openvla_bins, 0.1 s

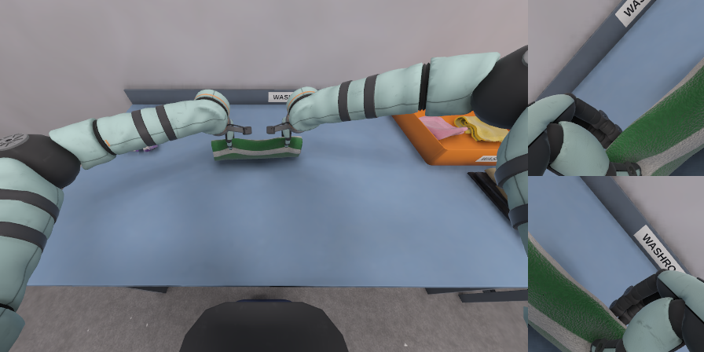R 73 -117 587, 0 60 80, -6 -80 60, 18, tips 13 23 104, 17 53 105, 3 54 105. L -109 -108 579, 0 60 80, 6 80 -60, 16, tips 13 -24 105, 17 -52 105, 4 -52 105. Base. Head 0 40. Camera 1279, 0 -60 -80

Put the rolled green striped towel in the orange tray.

129 125 125 126 128 128 45 128 128 128 128 128 128 128 128 128 129 125 125 127 129 129 44 128 128 128 128 128 128 128 128 128 128 128 128 128 128
